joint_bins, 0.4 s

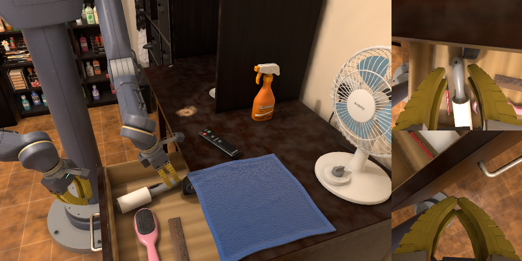R joints 39 39 -85 95 64 -59 50, 466 -157 37, 13 28 -95, 48 -86 -19, 0. L joints 26 -9 -22 65 123 118 61, 590 91 67, 8 33 -94, 98 -21 1, 47. Camera 1148 -298 740, -60 55 -58, 67 74 0

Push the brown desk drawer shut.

129 125 128 126 128 126 129 0 137 146 94 142 146 157 132 107
